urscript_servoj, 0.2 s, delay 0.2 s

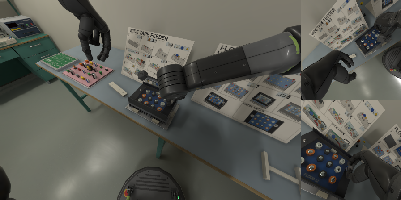R joints 127 20 -111 120 -103 87 -56, 445 -63 93, 0 0 -100, 90 -44 0, 18, tips 15 31 124, 25 64 125, 6 64 125, -10 40 59, -21 40 53. L joints 132 42 -86 91 109 -105 26, 441 200 302, -36 23 -91, -82 40 42, 23, tips 15 -28 124, 23 -66 125, 7 -66 126, -10 -41 66, -21 -40 59. Torso joints 196. Base. Head 4 42. Camera 148 7 454, 64 5 -77, 7 -100 -1
servoj([2.2233, 0.3440, -1.9425, 2.0921, -1.7912, 1.5232, -0.9738]) # right
rq_move(207) # right
set_thumb([0.015, 0.031, 0.124]) # right
set_index([0.025, 0.064, 0.125]) # right
set_middle([0.006, 0.064, 0.125]) # right
set_ring([-0.010, 0.040, 0.059]) # right
set_little([-0.021, 0.040, 0.053]) # right
servoj([2.3030, 0.7280, -1.5068, 1.5966, 1.9044, -1.8292, 0.4581]) # left
rq_move(195) # left
set_thumb([0.015, -0.028, 0.124]) # left
set_index([0.023, -0.066, 0.125]) # left
set_middle([0.007, -0.066, 0.126]) # left
set_ring([-0.010, -0.041, 0.066]) # left
set_little([-0.021, -0.040, 0.059]) # left
set_torso([0.196])
set_base([0.000, 0.000, 0.0000])
set_head([0.0707, 0.7317])

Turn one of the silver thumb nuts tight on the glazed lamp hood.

servoj([2.1634, 0.1321, -1.9412, 1.7334, -1.3913, 1.8269, -0.3743]) # right
rq_move(246) # right
set_thumb([0.017, 0.042, 0.121]) # right
set_index([0.023, 0.057, 0.123]) # right
set_middle([0.006, 0.059, 0.123]) # right
set_ring([-0.011, 0.042, 0.057]) # right
set_little([-0.021, 0.040, 0.052]) # right
servoj([2.3015, 0.7286, -1.5073, 1.5981, 1.9042, -1.8276, 0.4590]) # left
rq_move(194) # left
set_middle([0.007, -0.065, 0.125]) # left
set_base([0.000, 0.000, 0.0004])
